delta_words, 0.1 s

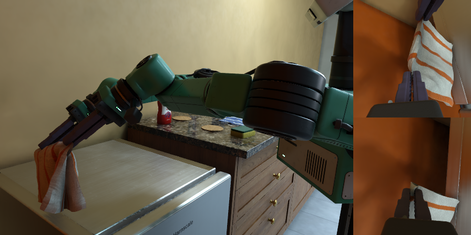R -318 238 680, -64 58 -51, 40 81 42, 7. L -220 189 585, -76 65 -6, 52 66 55, 3. Camera 387, 1 22 98, 100 -4 0

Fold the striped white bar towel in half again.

R left 4 up 2 near 2 tipnear 1 tipleft 1 close 1 L left 3 up 2 near 3 tipaway 0 open 1
